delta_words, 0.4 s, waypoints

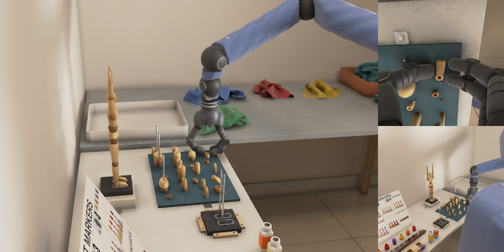R 79 698 1410, -1 100 0, 100 1 8, 21, tips 0 -22 158, 15 21 160, -15 21 160. Camera 709, 1 39 92, 100 -2 0

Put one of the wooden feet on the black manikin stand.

R down 12 tipaway 0t500500500i500500500m500500500
